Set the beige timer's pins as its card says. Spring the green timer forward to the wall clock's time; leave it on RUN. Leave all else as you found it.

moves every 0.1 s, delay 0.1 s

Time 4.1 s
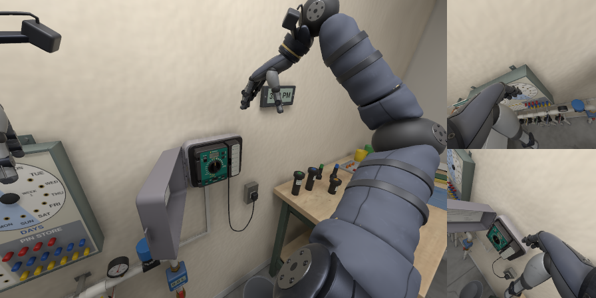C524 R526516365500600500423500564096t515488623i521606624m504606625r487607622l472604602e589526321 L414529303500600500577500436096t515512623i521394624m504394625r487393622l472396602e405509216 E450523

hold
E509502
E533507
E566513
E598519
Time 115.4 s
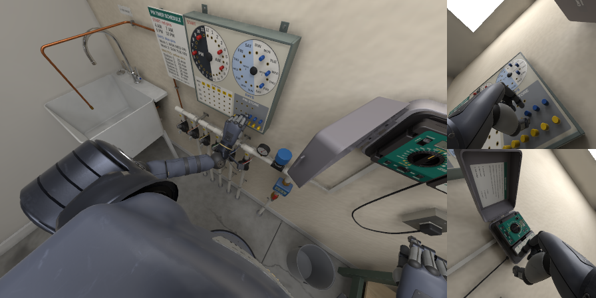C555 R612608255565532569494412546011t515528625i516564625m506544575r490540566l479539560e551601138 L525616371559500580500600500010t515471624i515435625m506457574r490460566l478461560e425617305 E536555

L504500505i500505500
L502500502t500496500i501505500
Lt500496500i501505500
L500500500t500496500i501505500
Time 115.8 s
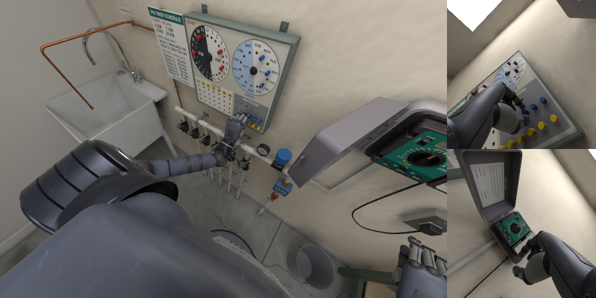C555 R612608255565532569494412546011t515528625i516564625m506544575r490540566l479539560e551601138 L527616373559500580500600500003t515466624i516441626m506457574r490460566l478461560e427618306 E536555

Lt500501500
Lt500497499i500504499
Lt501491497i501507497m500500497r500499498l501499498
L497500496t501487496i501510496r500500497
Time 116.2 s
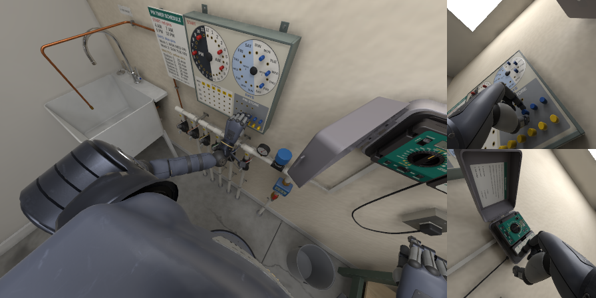C555 R612608255565532569494412546011t515528625i516564625m506544575r490540566l479539560e551601138 L527616373559500580500600500002t515467624i516443626m506457574r490460566l478461560e427618306 E536555

L494500492m500500497l501500497
L490500487m500500497r500500497l500500497
L487498484i502510497m500500497r500500497
L485490483m500500497r500500497l500500498
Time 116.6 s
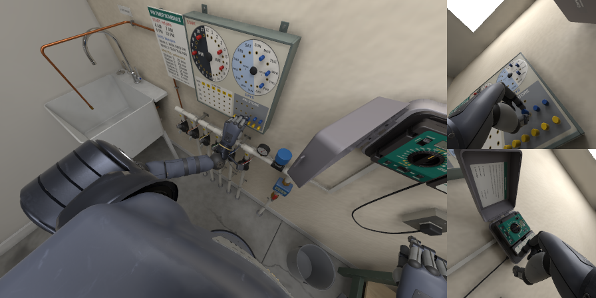C555 R612608255565532569494412546011t515528625i516564625m506544575r490540566l479539560e551601138 L523616368559500580500600500001t515465624i516443625m506456569r491460561l479460556e422617303 E536555

L484479485i502511496m500500497r499500497l501499498e477489497
L487465492e478485503
L491455501t502489497m500500497r500499497l500499498
L494450505
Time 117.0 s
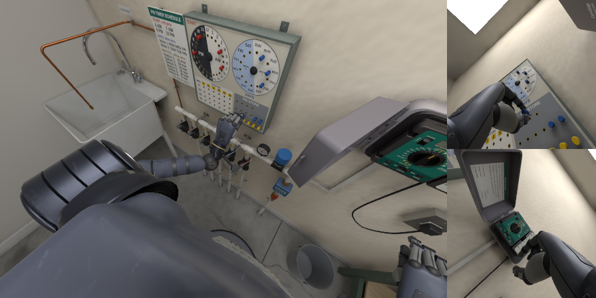C555 R612608255565532569494412546011t515528625i516564625m506544575r490540566l479539560e552601138 L518604364559500581500600500001t515465624i516443625m506456567r490460559l479460553e415613303 E536555

L495451505m500500497r500499498l500499498
L499459509
L503469512e502494512
L506482513i501510496m500499499r499498499
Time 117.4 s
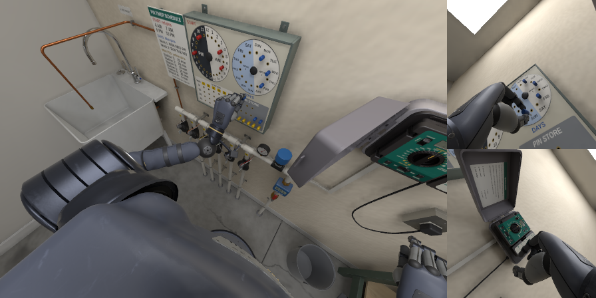C555 R612608255565532569494412546011t515528625i516564625m506544575r490540566l479539560e552601138 L517583368559500580500600500001t515465624i516443625m506456563r490459556l479458551e411607307 E536555

L506493511
L504499506
hold
hold
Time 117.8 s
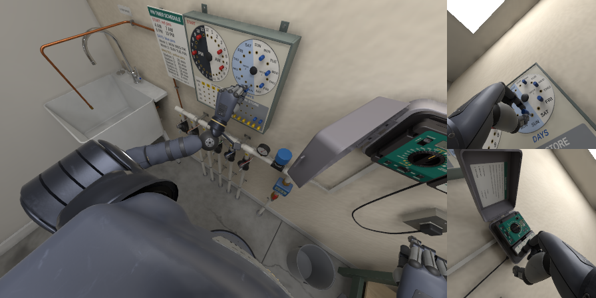C556 R612608255565532569495412547011t515528625i516564625m506544575r490540566l479539560e551601138 L518582371559500580500600500001t515465624i516443625m506455563r490457556l478458551e413607309 E536555

hold
L501500501
L501500502
L503500504
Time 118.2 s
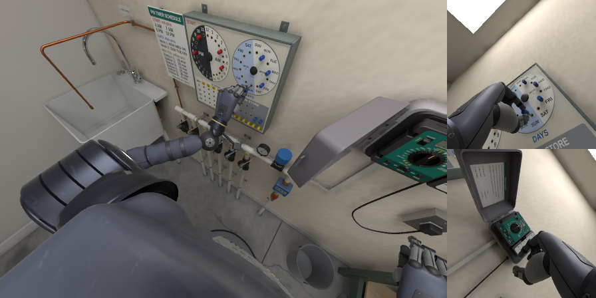C555 R612608255565532569494412546011t515528625i516564625m506544575r490540566l479539560e551601138 L518582371559500580500600500001t515465624i516443625m506455563r490457556l478458551e413607309 E536555

L505499506
L507499509
L508500511
L507500509
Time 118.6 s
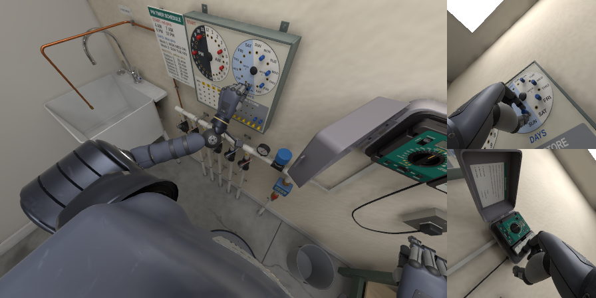C555 R612608255565532569494412546011t515528625i516564625m506544575r490540566l479539560e551601138 L521581375559500580500600500001t515465624i516443625m506455563r490457556l478458551e417609311 E536555

L504500506t501492498i501508498
L502500503t500497499i500503499
Lt500501500i500499500
Lt500502500i500498500
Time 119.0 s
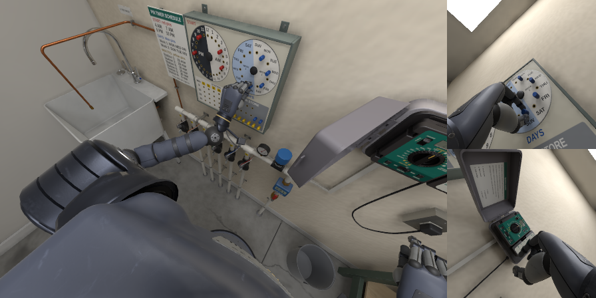C555 R612608255565532569494412546011t515528625i516564625m506544575r490540566l479539560e552601138 L523581377559500580500600500003t515466624i516442625m506455563r490457556l478458551e418609312 E536555

Lt500503500i499497500
L501500501t500504500i499496500
hold
L500500500i499496500
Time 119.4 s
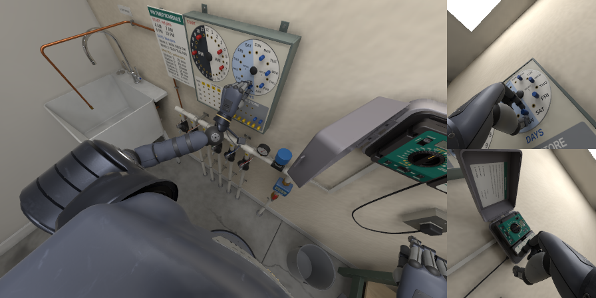C555 R612608255565532569494412546011t515528625i516564625m506544575r490540566l479539560e551601138 L523581377559500580500600500008t515470624i515439625m506455563r490457556l478458551e418609311 E536555

Li500498500
hold
L499500499
L493500491
L488501483m500500502r500501502l500501502
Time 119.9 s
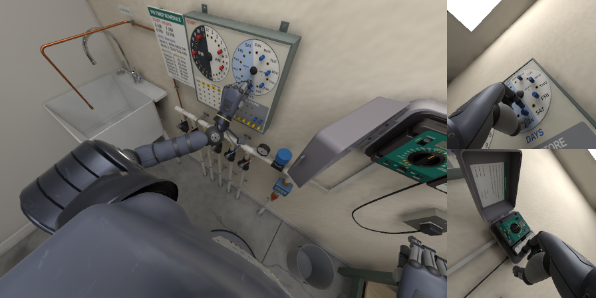C555 R612608255565532569495412546011t515528625i516564625m506544575r490540566l479539560e551601138 L522581376559500580500600500010t515471624i515437625m506455563r490457556l478458551e417609311 E536555

L489510479i500499500m500501507r500502506l500501503
L494521480m500501505r500500505l501503504
L503534484m500502505r500500503l501501505e502507491
L511544489m500502504r500500502
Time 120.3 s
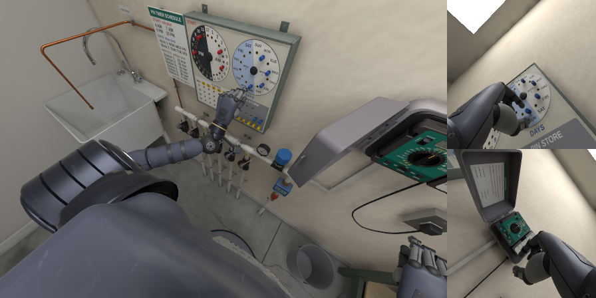C555 R612608255565532569494412546011t515528625i516564625m506544575r490540566l479539560e552601138 L519588368559500581500600500010t515471624i515435625m506456568r490458561l479461555e414610306 E536555

L514548490r500500502l500500503
L514546490m500500502r500500502
L513539493m500499502r500500502
L512532497l501500501
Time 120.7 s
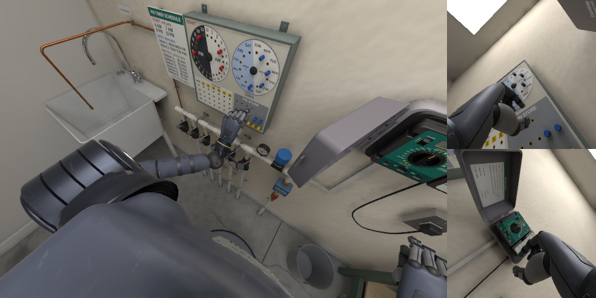C555 R612608255565532569495412547011t515528625i516564625m506544575r490540566l479539560e551601138 L524608363559500581500600500009t515471624i516435625m506458572r490459564l478461559e422617302 E536555

L510521502r500500501
L508510506m500499501r500501501
hold
L501500501r500501501
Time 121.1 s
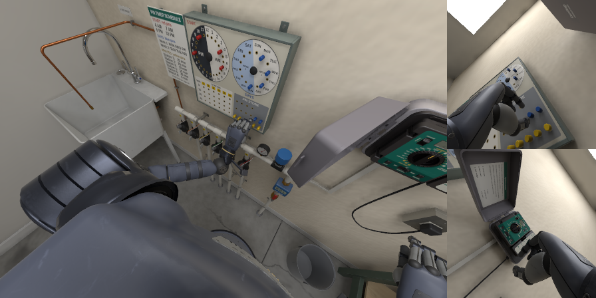C555 R612608255565532569495412547011t515528625i516564625m506544575r490540566l479539560e551601138 L528616364559500580500600500010t515471624i516435625m506457573r490459565l479461560e426619302 E536555

hold
L500500500
L501500501
L504500505
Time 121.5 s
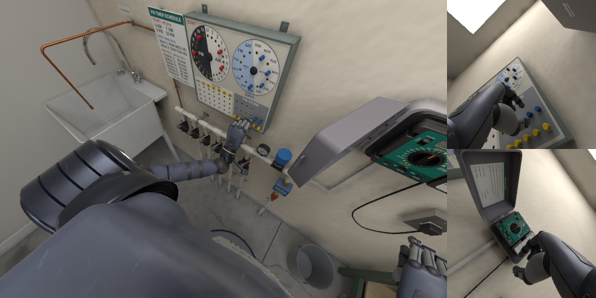C555 R612608255565532569494412546011t515528625i516564625m506544575r490540566l479539560e551601138 L528616364559500580500600500010t515471624i516435625m506457574r490460566l479461560e427620302 E536555

L506500510
L507499510e508499508
L506500508t501496500i500503500
L504500506t500495500i500504500
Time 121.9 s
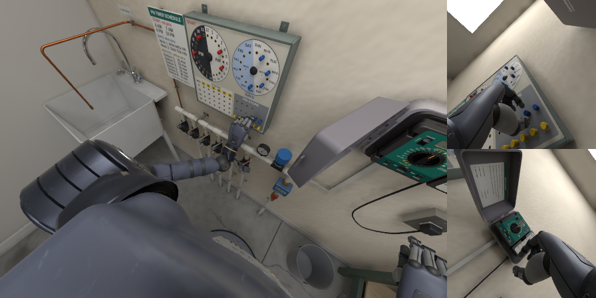C555 R612608255565532569494412546011t515528625i516564625m506544575r490540566l479539560e551601138 L531616367559500580500600500010t515471624i516435625m506457574r490460566l479461560e429620304 E536555

Lt500495500i500504500
Lt500496500i500505500
L500500500t500496500i500505500
Lt500499500i500503500
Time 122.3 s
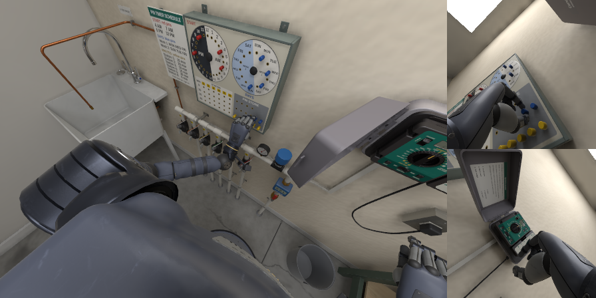C555 R612608255565532569494412546011t515528625i516564625m506544575r490540566l479539560e551601138 L532616369559500580500600500002t515466625i516440626m506457574r490460566l479461560e431620305 E536555

Lt501496498i501504498
Lt501491497i501508497m500500497r500500498l500500498
L498499497t501488496i502510496r500500497
L494499492m500500497r500500497l501500497
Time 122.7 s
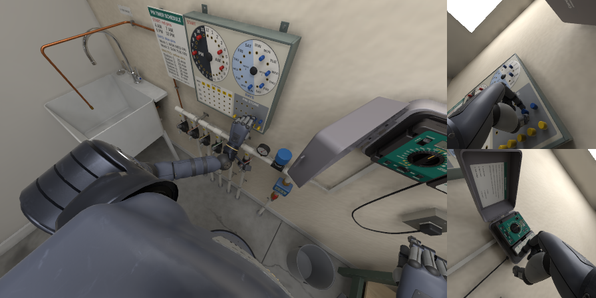C555 R612608255565532569494412546011t515528625i516564625m506544575r490540566l479539560e551601138 L532616369559500580500600500001t515465624i516442625m506457573r490460565l479461559e431620305 E536555

L489500486m500500497r500500497
L486499483m500500497r500500497l501499497
L482491485i501510497m500500497r500500497
L479482490
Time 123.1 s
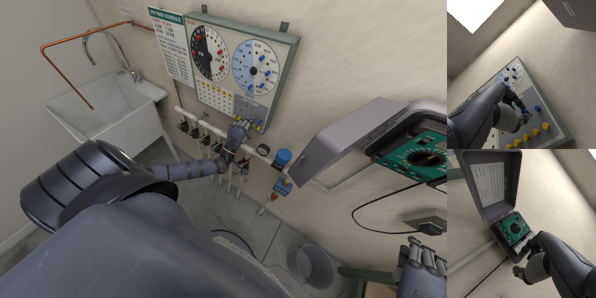C555 R612608255565532569494412546011t515528625i516564625m506544575r490540566l479539560e552601138 L527615363559500580500600500000t515464624i516442625m507456569r490460561l479460555e423618301 E536555

L478470500m500500497r500499497l500500498e474483504
L479460510e474479510
L480456515m500500497r500499498l500500498e476477511
L480457516e477476511
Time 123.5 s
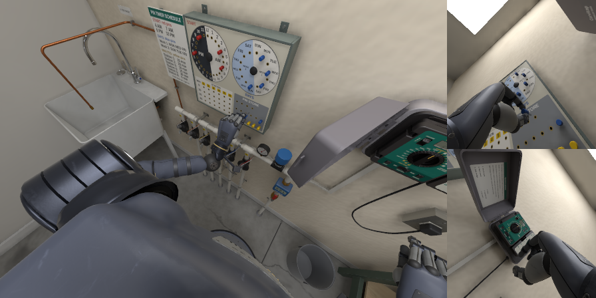C555 R612608255565532569494412546011t515528625i516564625m506544575r490540566l479539560e552601138 L517601364559500580500600500000t515464624i516442625m507456565r490459558l479460553e412610304 E536555

L479456515
L481457515m500499498r499499499l500499499
L487464517
L494473519
